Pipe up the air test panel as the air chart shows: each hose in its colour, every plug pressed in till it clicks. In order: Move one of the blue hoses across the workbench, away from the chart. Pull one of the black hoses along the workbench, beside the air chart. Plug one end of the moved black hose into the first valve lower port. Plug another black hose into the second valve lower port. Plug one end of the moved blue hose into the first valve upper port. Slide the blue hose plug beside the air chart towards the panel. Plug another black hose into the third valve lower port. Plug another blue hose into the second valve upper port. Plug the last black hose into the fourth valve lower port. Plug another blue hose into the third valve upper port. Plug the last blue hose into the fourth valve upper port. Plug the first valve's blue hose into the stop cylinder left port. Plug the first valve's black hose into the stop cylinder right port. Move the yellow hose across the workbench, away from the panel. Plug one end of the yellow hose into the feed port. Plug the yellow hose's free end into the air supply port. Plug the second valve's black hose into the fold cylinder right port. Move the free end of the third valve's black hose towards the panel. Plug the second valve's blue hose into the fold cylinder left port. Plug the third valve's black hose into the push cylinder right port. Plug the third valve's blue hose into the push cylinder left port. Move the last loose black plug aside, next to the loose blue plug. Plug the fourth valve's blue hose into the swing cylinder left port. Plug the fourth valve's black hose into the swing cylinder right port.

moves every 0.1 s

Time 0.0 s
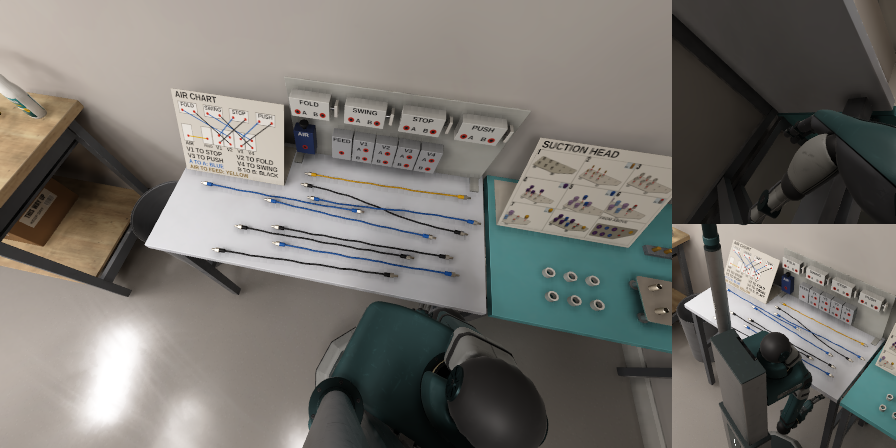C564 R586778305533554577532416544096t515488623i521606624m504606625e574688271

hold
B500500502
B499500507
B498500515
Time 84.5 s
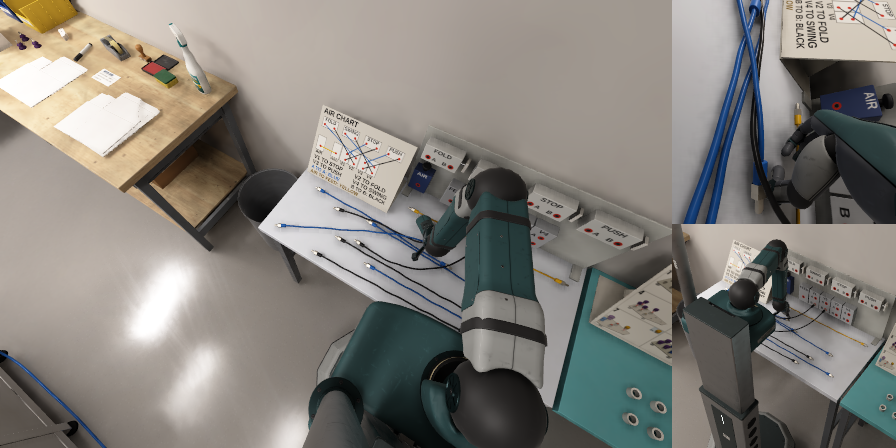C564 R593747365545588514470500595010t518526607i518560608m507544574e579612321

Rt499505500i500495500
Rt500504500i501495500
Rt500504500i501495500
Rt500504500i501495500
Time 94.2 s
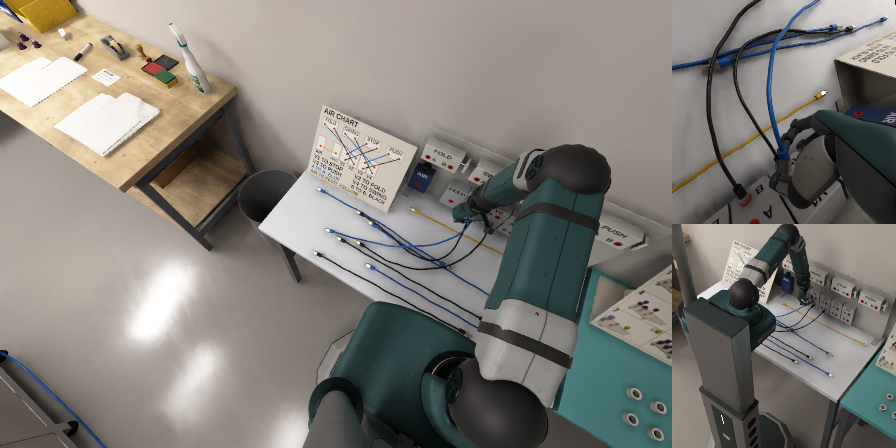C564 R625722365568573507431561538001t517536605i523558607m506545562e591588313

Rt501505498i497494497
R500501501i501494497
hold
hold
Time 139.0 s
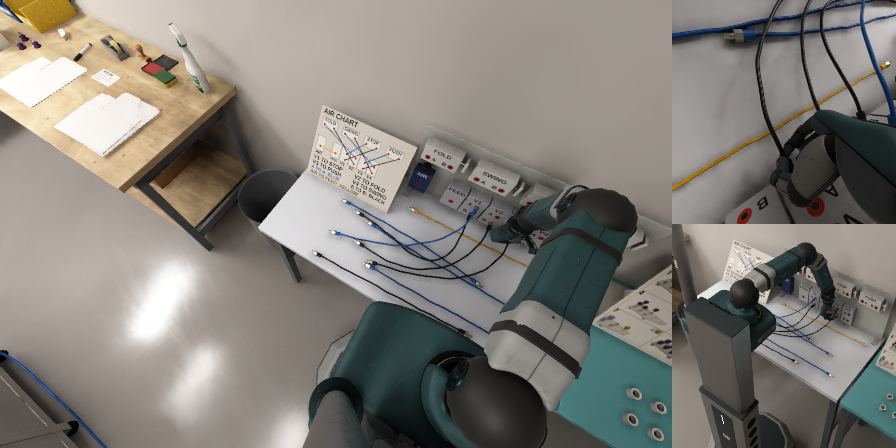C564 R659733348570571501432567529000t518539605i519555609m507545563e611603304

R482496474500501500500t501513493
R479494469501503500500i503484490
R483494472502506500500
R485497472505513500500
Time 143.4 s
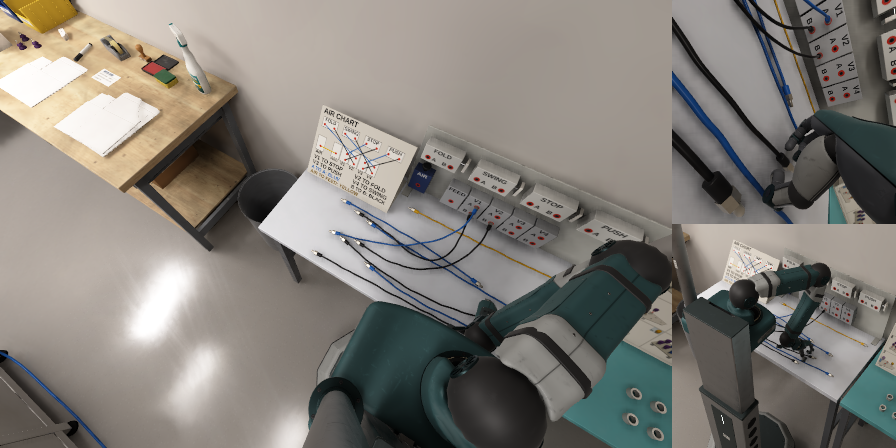C564 R627745283536591481547500588020t517523607i517571608m506544574e628614286

R510477493499500497500t500504500i500496500
R517479487498501494500
R519484486497501494500t500502500i500499500
R516490489497500495500t500501499i500497499m500500499
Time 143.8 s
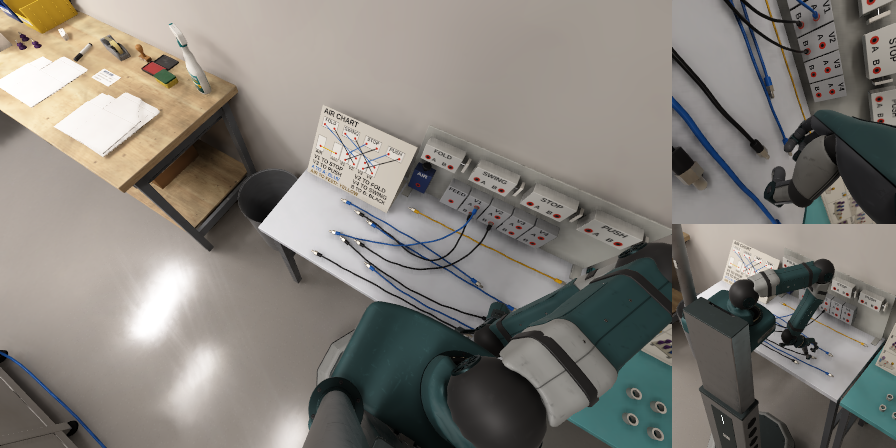C564 R632737280541589479547499588015t517526607i517568608m506544574e631607281

R509495493498500497500t500501500i500498500m501500500
Rt500500499i500497499
Rt500499500i500500501m500500501
R501500499t501500500
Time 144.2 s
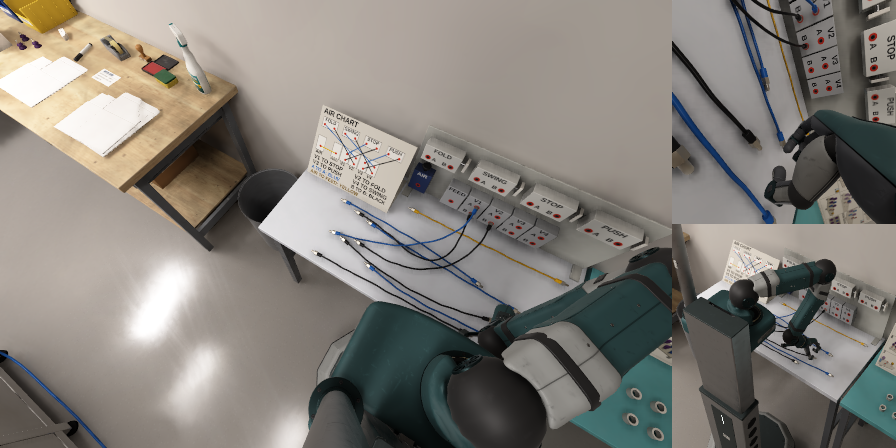C564 R635735277544587477547500588014t517526606i517566608m506544574e632606279

Ri500501500
R499502502500498499500t500501500i500498499
R495507506499495497500t500504499i501495498m500500498
R492513510498491494500t500502500i500498500m500500499
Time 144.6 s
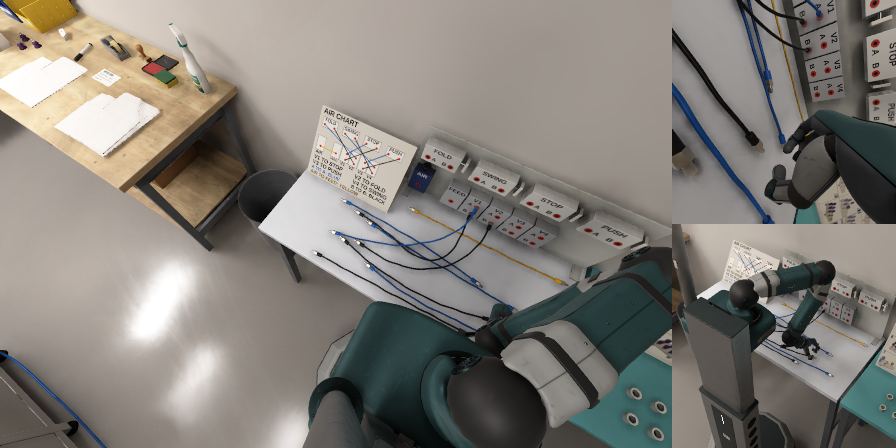C564 R634736279548585478543499590010t518529606i518564607m506544573e632608280

R488519515496487492500t500505499i500496499m500500498
R488522514496487492500t500499500i500500501m500500501
R492523510498491494500t500502499i500497499m500500499
R496519505499496497500t500499501i500501501m500500502
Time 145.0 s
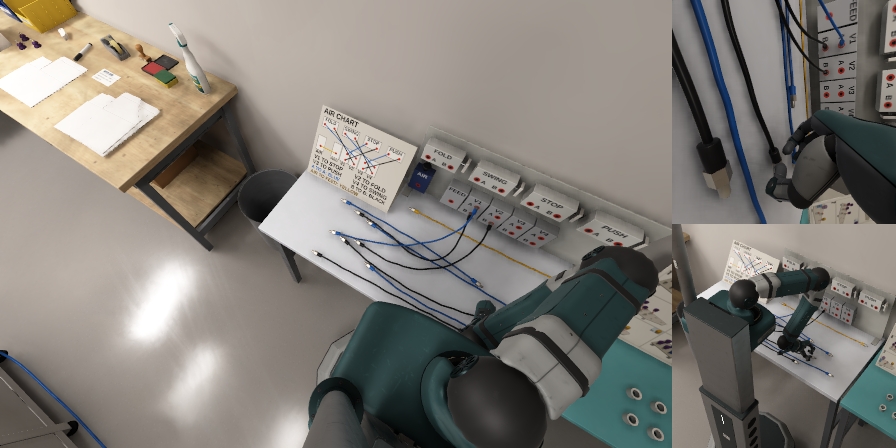C564 R631745283559579482529500596007t518531605i518562607m506544573e628621286

R498514503500498499500
R499508501
hold
R499503500t501505501i501496501
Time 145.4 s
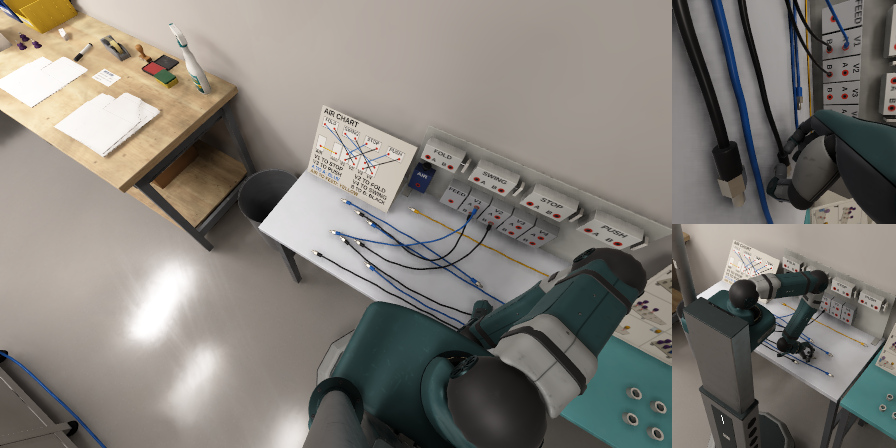C564 R631748284559579483528499596008t517530606i518563607m506543574e627624287

hold
Rt501504500
R499502498t501498500i500499500
Rt501503497i500495497m500500498
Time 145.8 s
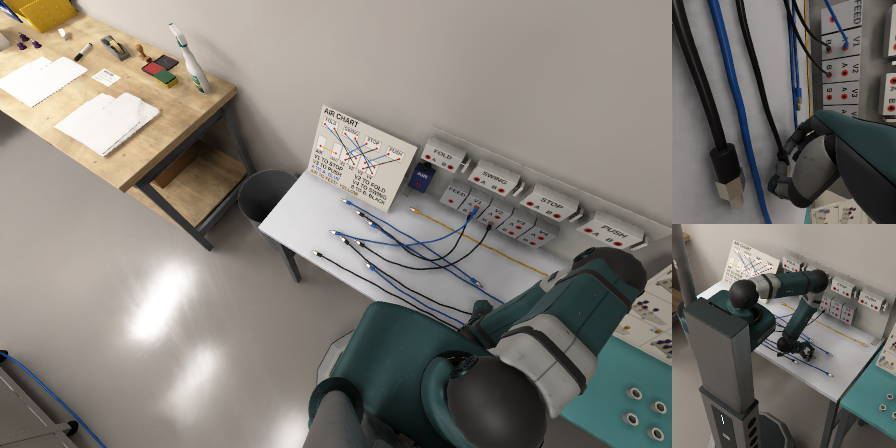C564 R631747284559579483528499596005t517533606i518561608m506543574e627624287

Rt502509495i502490495m500500497
Rt502514493i503487493m500500497
Rm500500497
Rt502513494i502487494m500500497
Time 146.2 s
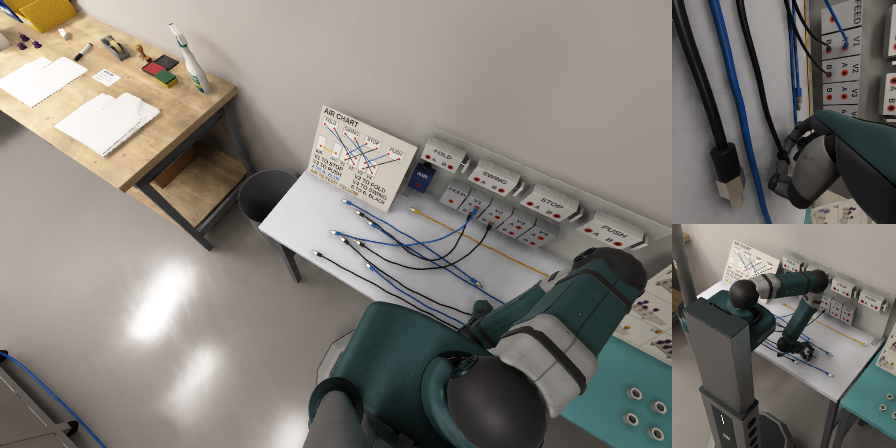C564 R631747284559579483528499596002t518534605i521559606m506544570e627624287

Rm500500497
Ri499488495m500500497
R498506498498499500500m500500497
hold
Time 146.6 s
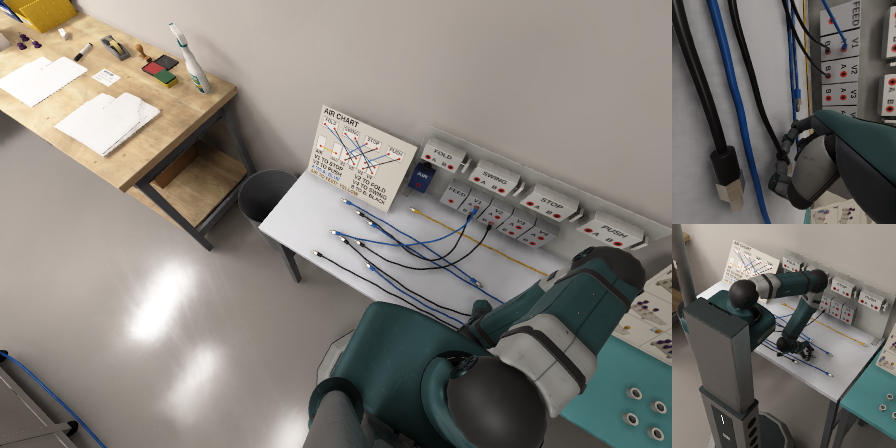C564 R631747285560579484527499596002t518534606i522557606m506544566e627624287

R501505498498499499500m500500497
R502504498
R502503498
R503499498t501514492m500501498
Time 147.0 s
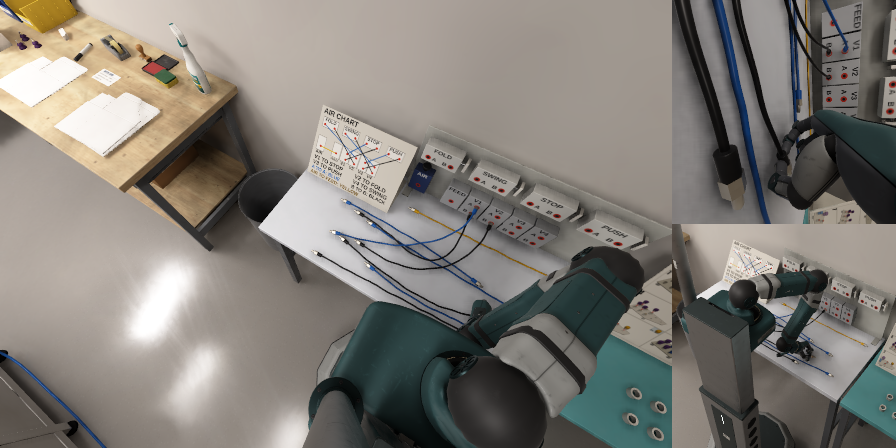C564 R631747285560578484527499596002t518534606i522558606m506544564e626624287

R503494500499500500500
R503484502
R503473505499499500500t500509496i498492496
R504469510497496500500t500504498i498496498
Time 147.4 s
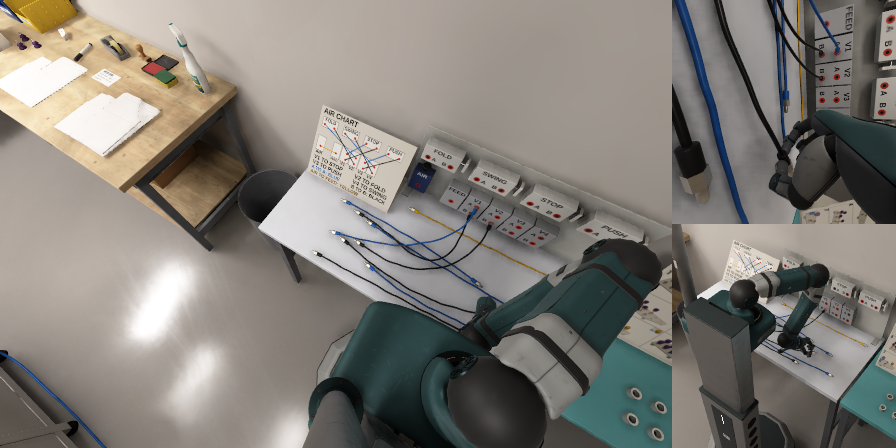C564 R632739286560578484525501597002t517534606i520558607m506545563e627617288

R506470514493492499500t501505497i499495497
R507475518489488499500t500505498
R508482522484484500500t500505497i501493496
R509487526481480500500i500494497
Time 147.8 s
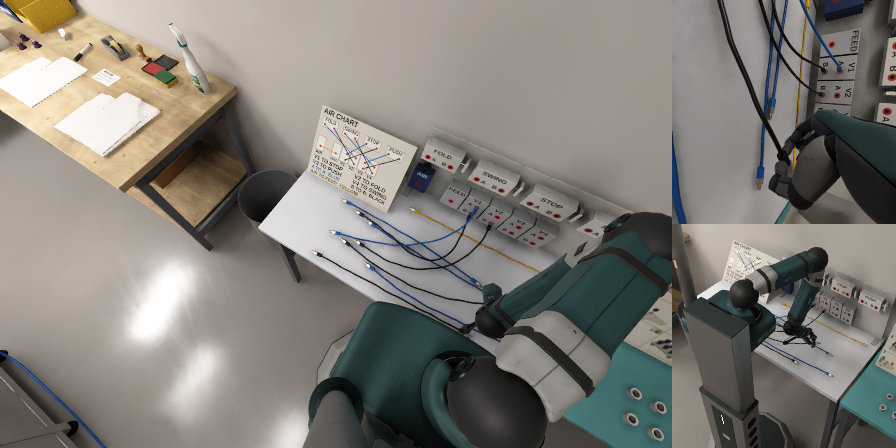C564 R635729294565574482505519598003t517534606i519558607m506545563e623600292

R510489528480478500500
R510492531480477500500t500507497i501492496
R511495533480475500500t500509496i502491495
R512497535481474500500t500510495i502489494
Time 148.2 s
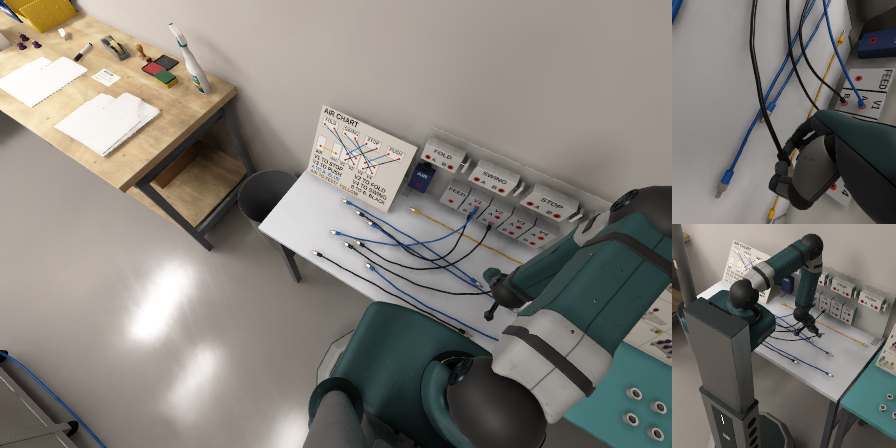C564 R640726307571569485473546584003t517534606i519558607m506545563e617588295

R512499537481474501500t500512494i502488493
R513500539482474501500t500513493i503487492
R514500542483474501500
R514501542485476501500t500514493i503486492
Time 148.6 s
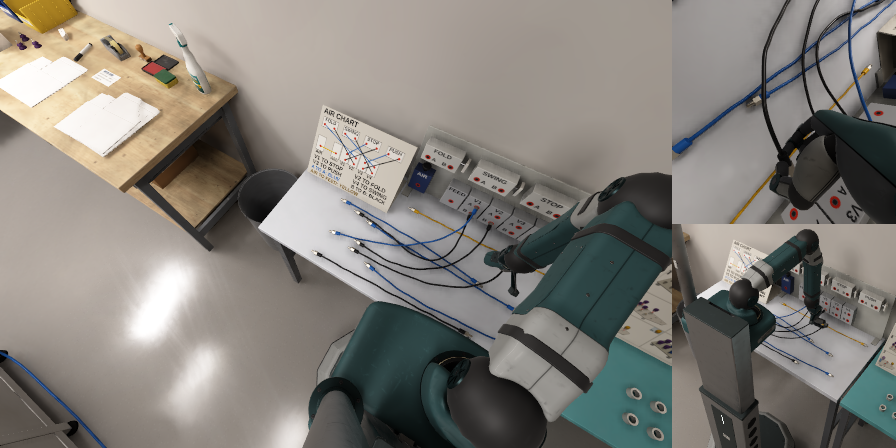C564 R646726324574567496445564554002t516534606i518558607m506545563e612585299

R514503540488480502500
R515506535492486501500
R515510531496492501500
R514512527498496500500
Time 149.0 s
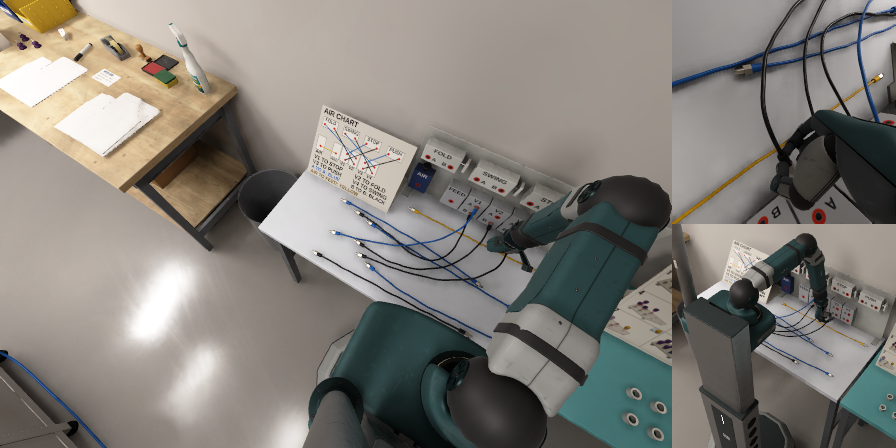C564 R653730339573568503436568536002t515534606i518558607m506545563e611592302

R513513524
R511511519t501512494
R507507513t500508497i502491495m500501500
R504504507t501505498i502493497
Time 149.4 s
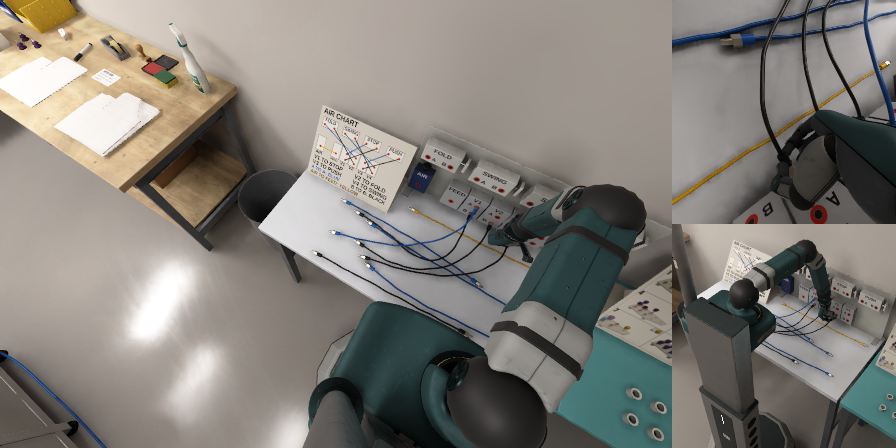C564 R657733345573568503436568536002t515534606i519558607m506545562e611600304

hold
hold
R499499500500499500500t500506497
hold
